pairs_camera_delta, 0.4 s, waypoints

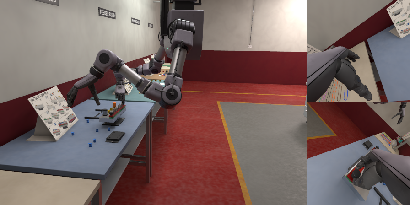R -248 -1 2044, -1 97 24, 13 24 -96, 10, tips 14 28 124, 22 64 125, 5 44 73, -11 40 65, -27 38 59. L -306 2 1134, -1 97 24, 100 -1 9, 96, tips 15 12 123, 26 -105 124, 5 -106 125, -16 -106 122, -40 -102 103. Base. Camera 615, 1 -97 -24

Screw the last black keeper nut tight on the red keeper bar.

R: position x=+1 y=-1 z=+3 rotation rx=-0.4 ry=+46.8 rz=+11.7 grip=-10 thumb thumb_x=+3 thumb_y=+20 thumb_z=-6 index index_x=-2 index_y=-19 index_z=-8 middle middle_x=+0 middle_y=+0 middle_z=-5 ring ring_x=+0 ring_y=+0 ring_z=-4 little little_x=+0 little_y=+0 little_z=-4 | L: position x=+0 y=+0 z=+0 index index_x=+0 index_y=+0 index_z=+0 middle middle_x=+0 middle_y=+0 middle_z=+0 | base forward=+0 left=+0 turn_left=+0.0
